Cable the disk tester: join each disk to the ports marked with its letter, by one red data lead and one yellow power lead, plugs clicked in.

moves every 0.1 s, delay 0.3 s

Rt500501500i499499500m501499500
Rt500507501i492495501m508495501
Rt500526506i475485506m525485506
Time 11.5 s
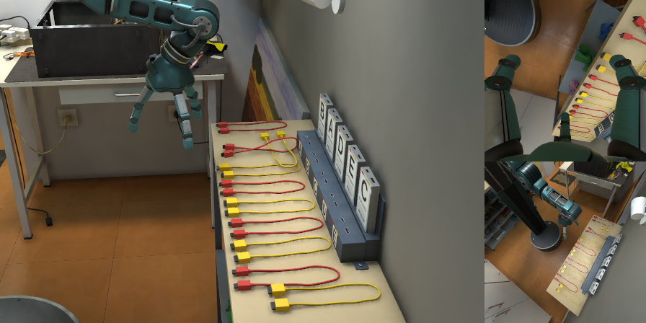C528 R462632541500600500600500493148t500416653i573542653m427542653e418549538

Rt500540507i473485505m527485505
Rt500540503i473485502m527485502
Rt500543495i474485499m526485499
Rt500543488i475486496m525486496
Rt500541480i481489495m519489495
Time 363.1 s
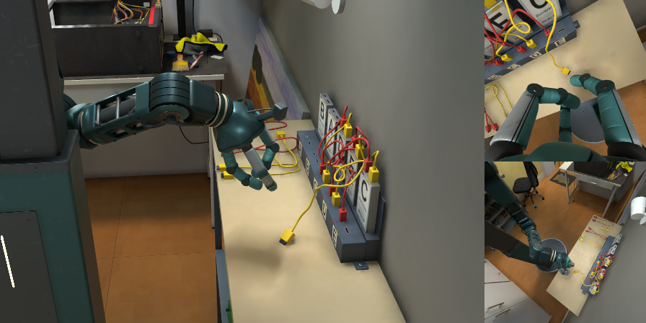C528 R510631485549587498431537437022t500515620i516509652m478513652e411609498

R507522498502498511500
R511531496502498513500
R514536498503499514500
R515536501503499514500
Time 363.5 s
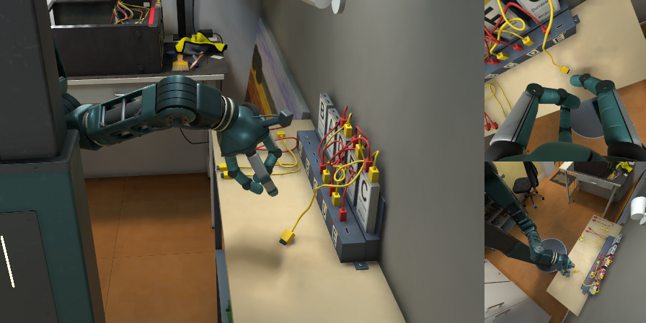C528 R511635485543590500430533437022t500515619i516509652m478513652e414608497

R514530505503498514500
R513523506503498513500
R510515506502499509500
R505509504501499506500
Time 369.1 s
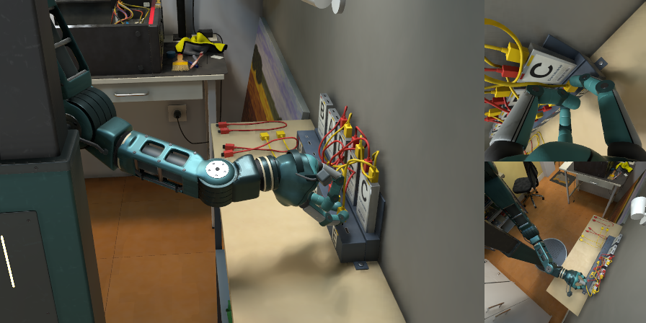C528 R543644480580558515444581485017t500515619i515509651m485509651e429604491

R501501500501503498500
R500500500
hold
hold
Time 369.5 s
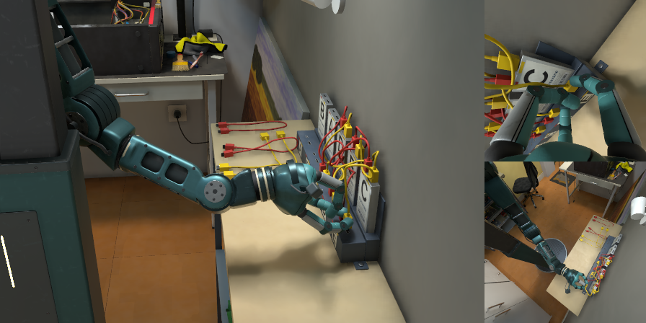C528 R545647480586550507450587496017t500515620i515509651m485509651e430603493

R500499499507500500500
R499500497513501501500
R500502497510501501500
R500504499
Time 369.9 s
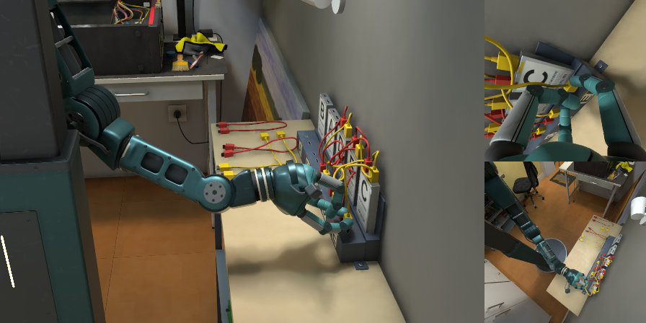C528 R545646480586550507450587497017t500515619i515509651m485509651e430603493

R501503500498500500500
R501503500495500499500
R500503501490501499500
R500503503487501499500
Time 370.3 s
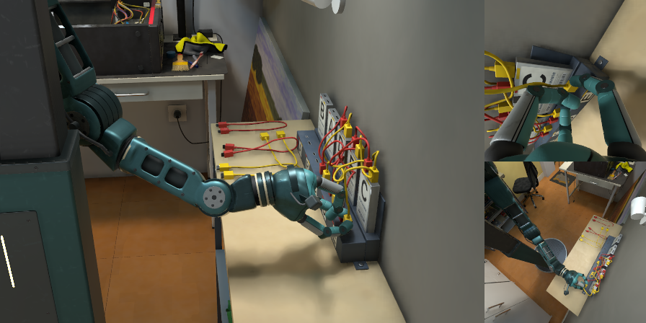C528 R545647479586549512450586507017t500515620i515509651m485509651e431603492

R500504503
R500506501498500500500
R501508500502500501500
R501510500502500501500
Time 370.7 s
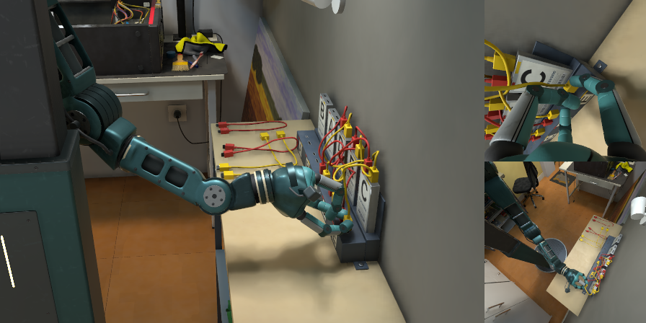C528 R545648480587549505451587496017t500515619i515509651m485509651e431603493

R502511500
R503512501501500502500
R503512501
R502512501
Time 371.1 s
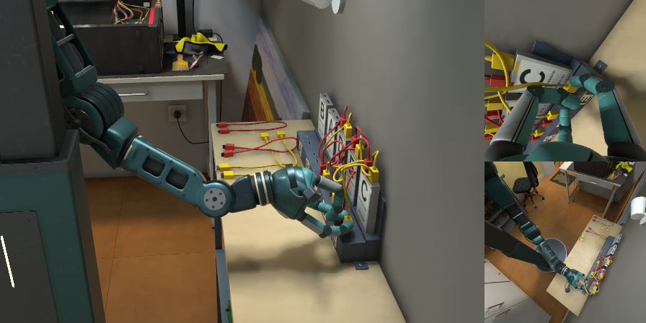C528 R545648480588548506452588497016t500515620i515509651m485508651e433602493

R500513501
R498513501
hold
hold
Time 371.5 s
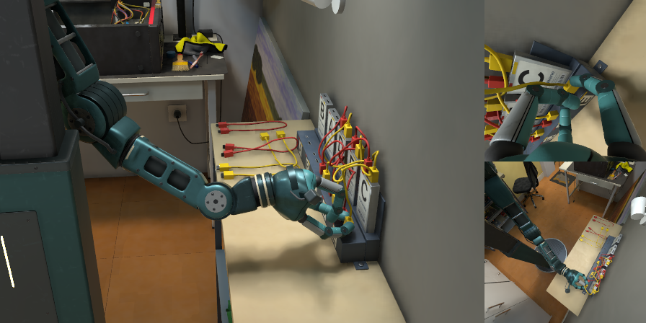C528 R546648480588548507452588498016t500515619i515509651m486508650e435601492

R501510501
R503510501
R504510501
R503510501
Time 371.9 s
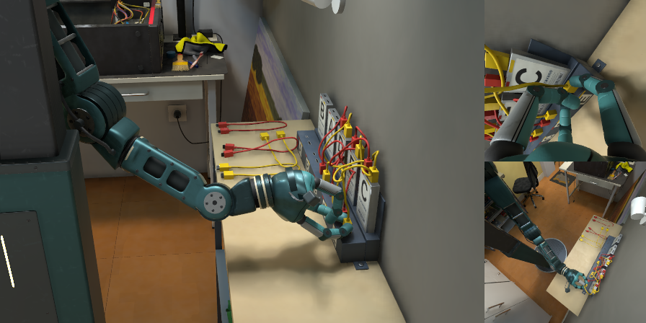C528 R545649480588548506452588497016t500515620i515509651m485509650e434602492

R502510501
R501509501
R500507501
R501504501
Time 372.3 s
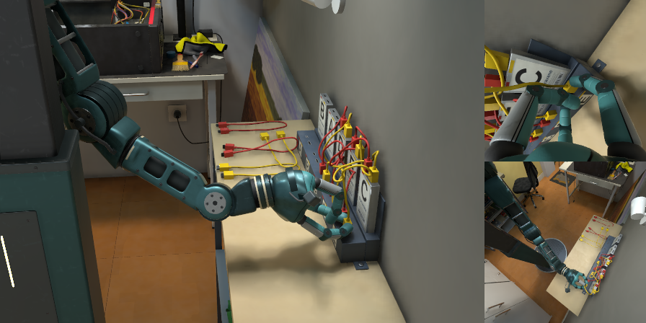C528 R545649480587548506452588497016t500515619i515509650m485509650e435601492

R500502501
R500500501
hold
R500500500500500500500
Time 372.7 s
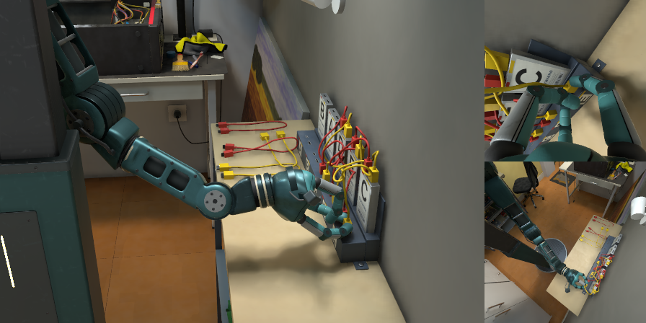C528 R545649480587549506451587498016t500515620i515509651m485509651e433602493

hold
hold
hold
hold
Ri510506500m495503500
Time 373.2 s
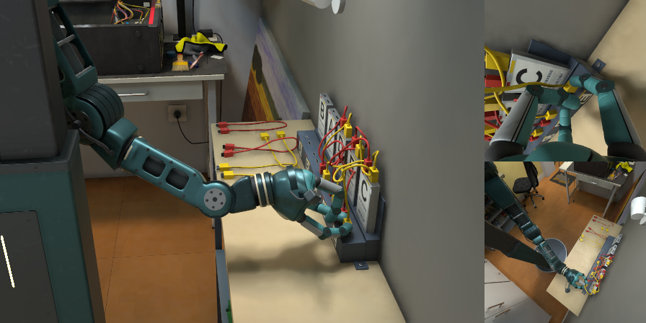C528 R545649480587549506451587497017t500515619i515509651m485509651e432602493

Ri512507499m492505500
Ri511506497m490506499
Ri508504499m489506500
Ri499500501m491505502
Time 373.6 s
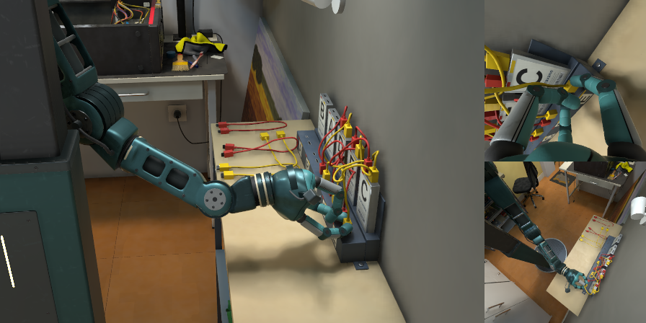C528 R545649480587549506451587497020t500515619i518510651m484509650e432602493

Ri496498502m494504505
R501500502m501499504
Ri497498501m507496503
Rm509495502
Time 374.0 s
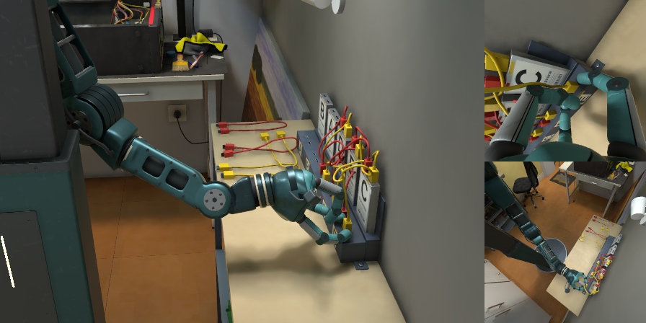C528 R545649479587549506451587498030t500515620i526515650m478513649e432602493

Rm508496501
Rm505497499
Rm501499497
R501498499499500499500m495503497
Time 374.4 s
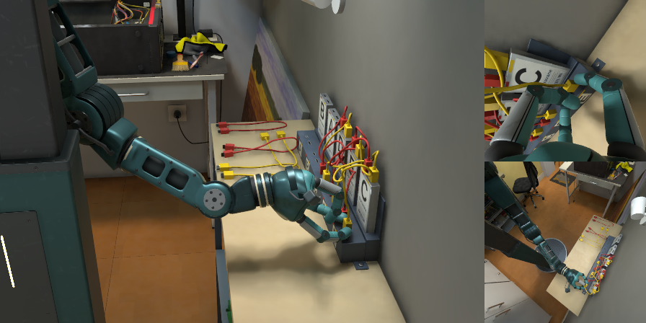C528 R545649480587550506450587497022t500515619i522513651m484509653e432602493

R494495500496499498500m489506498
R486491502493498497500m489506497
R482489505488496496500m495503499
R483487507484495495500m502499501
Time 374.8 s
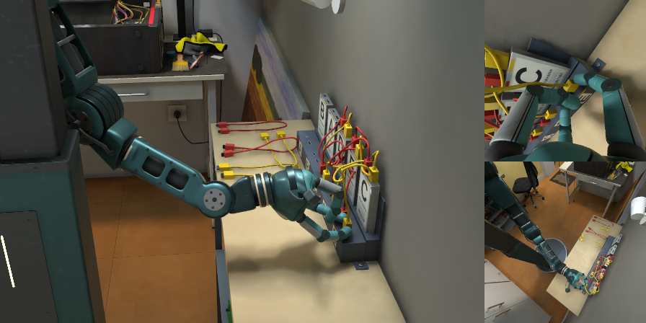C528 R545649480587549506451587496023t500515620i522513651m483510651e432602493

R486486508482495494500i500500501m505497503
R489487509482495494500m505497502
R491487510481495494500
R491487510481495494500
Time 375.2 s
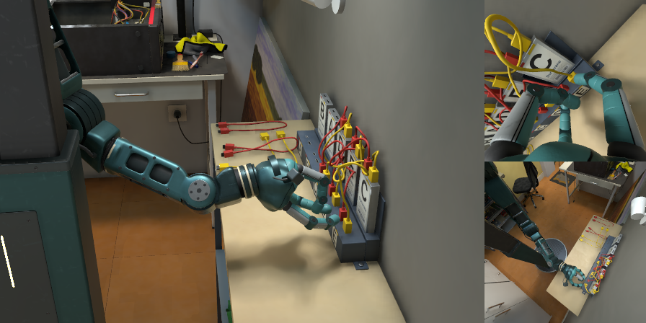C528 R538644482589545502457587477028t500515619i522513651m477513650e423606495

R492486511482495494500
R492487512482495494500m501500501
R493487512482495493500
R494487512482495493500
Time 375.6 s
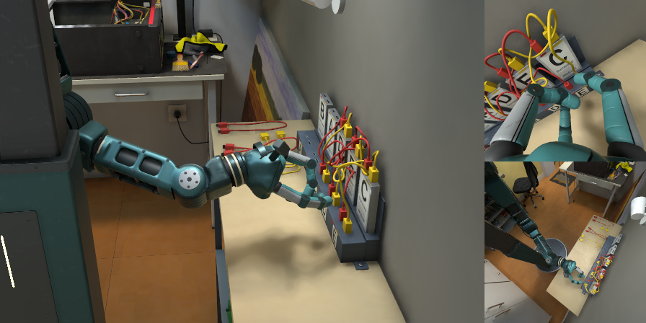C528 R534638486593537497466580451025t500515620i522513652m481511652e416608498

R495487513483495493500
R494487514483495493500
R494487514482495493500
R494487514482495493500
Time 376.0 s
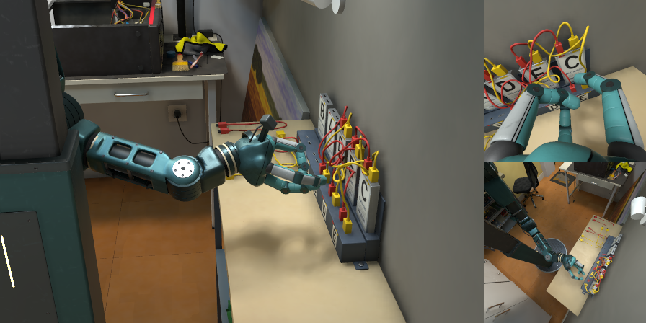C528 R532632491596527495478567429025t500515619i522513652m481511653e412609499

R495488515483495492500
R495488516483495492500
R495488517483495492500
R494488517483494492500
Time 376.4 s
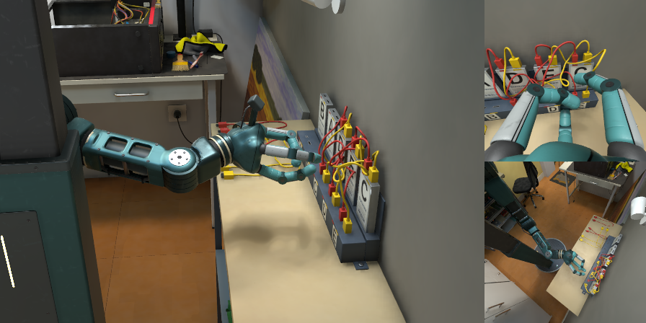C528 R529626497599516496489547413025t500515620i522513652m481511653e409609501

R494489517483494491500
R494489518483494491500
R495489518483494491500
R494490518483494491500
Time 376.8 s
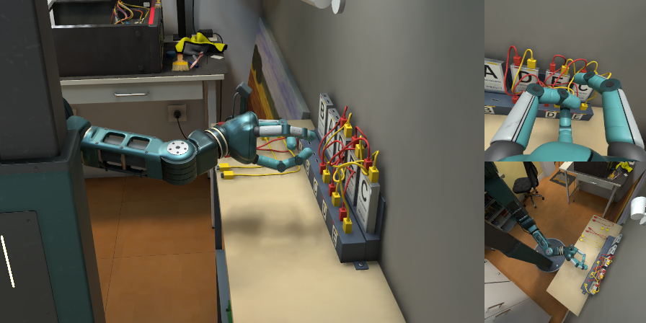C528 R527621504600504502500525403025t500515619i522513652m481511653e407609502

R494491519484494491500
R493492520484494491500
R493492520484494490500
R493493520484493490500
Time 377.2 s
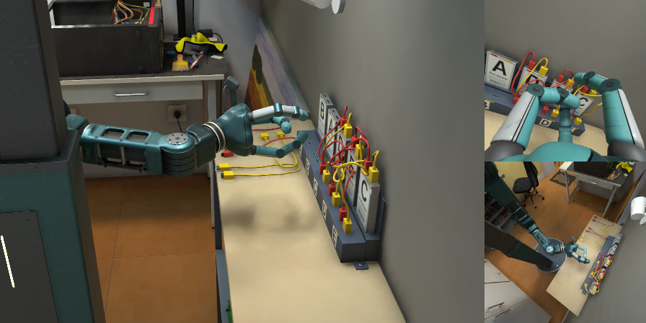C528 R525616512599492510510499401025t500515620i522513652m481511653e406609502

R493494520484493490500
R492494520485493490500
R492495521485493490500
R491497521485492490500
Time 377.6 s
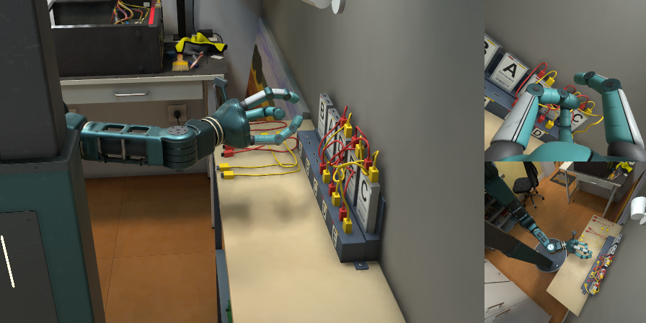C528 R522613521596483522517474405025t500515619i522513652m481511653e405610502

R491497521485492490500
R491498520485492490500
R491499521485492490500
R491500520485492489500
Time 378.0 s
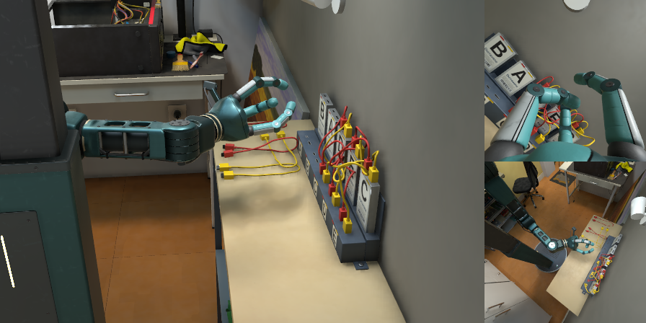C528 R518611531590475537521451416025t500515620i522513652m481511653e405610503

R490501520486491489500
R490501520486491489500
R490503519486491490500
R490503519486491490500
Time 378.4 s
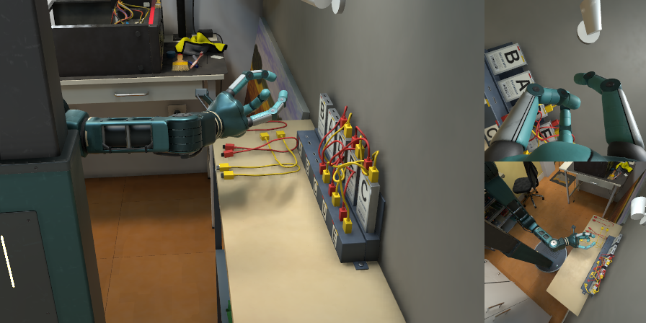C528 R514610540580472553521430431025t500515619i522513652m481511653e406609503

R489504519486491489500
R489505518486490489500
R489507517487490489500
R489508516487490489500
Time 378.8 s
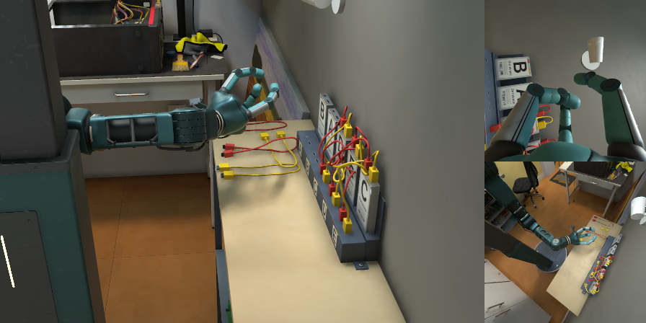C528 R509612549568473568517415450025t500515620i522513652m481511653e407609503

R488509516487490490500
R489509515487489490500
R489509514487489489500
R489510513487489490500
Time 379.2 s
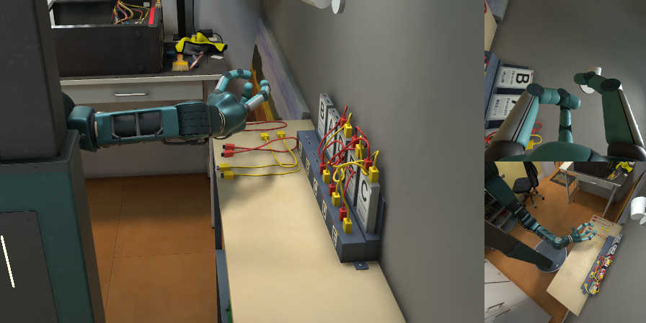C528 R504615556553478582508405470025t500515619i522513652m481511653e409609503

R489511512488489490500
R489512511488488490500
R490513510488488490500
R490513509488488490500
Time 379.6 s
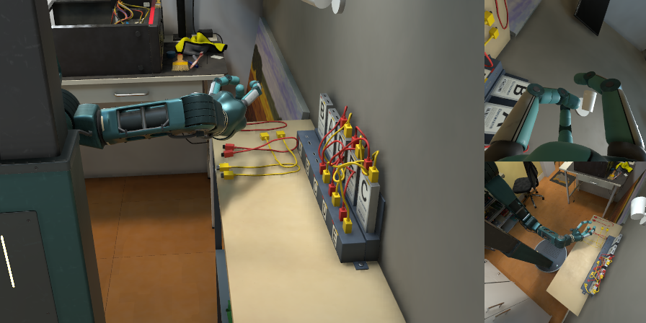C528 R500619562539487591499401487025t500515620i522513652m481511653e411609504

R490514508488487490500
R491514507488487490500
R492514506488487491500
R492514505488487491500
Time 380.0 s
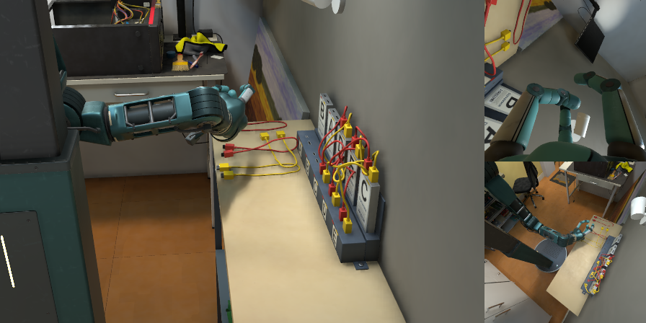C528 R494625567519501598483402504025t500515619i522513652m481511653e414608505

R492514503488487491500
R492514502488487491500
R494514501489487491500
R495513501490487492500
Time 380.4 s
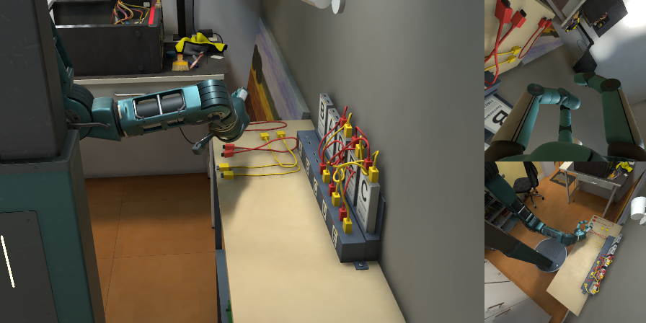C528 R490632569501517599468407517024t500515620i522513652m481511653e418608506

R497509500493491495500
hold
hold
hold
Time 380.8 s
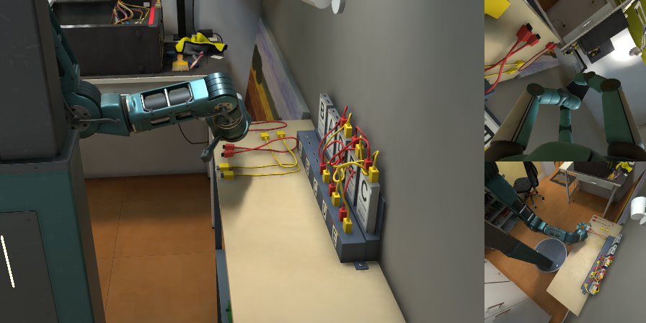C528 R487638570486533593453415523025t500515619i522513652m481511653e422607508

R498505499496495497500
R496511498491489494500
R497514497489485493500
R498513496489485493500
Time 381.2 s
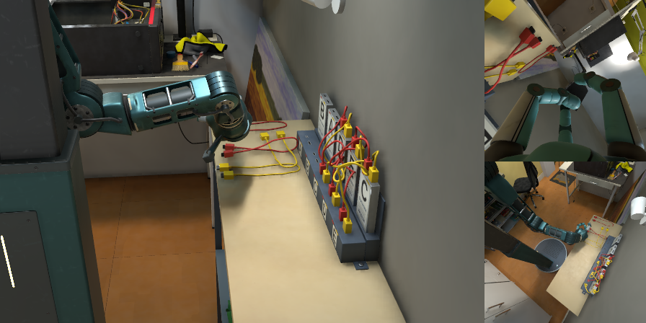C528 R487639569484535592452416524025t500515620i522513652m481511653e423606508

R499512495489485493500
R500512494489485492500
R501511493489485493500
R502510492489485494500
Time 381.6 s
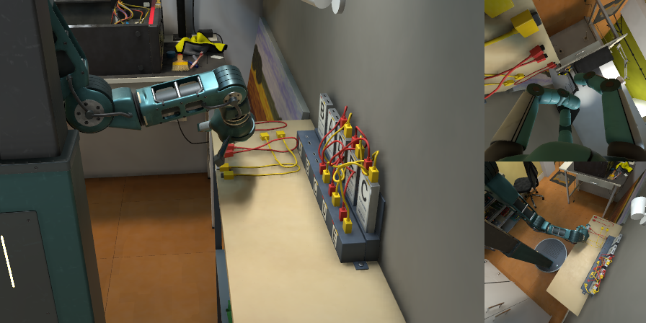C528 R485645568470551581439425525025t500515619i522513652m481511653e427605510

R502510491489484494500
R504509490489484494500
R505508490489484495500
R506506490489484495500
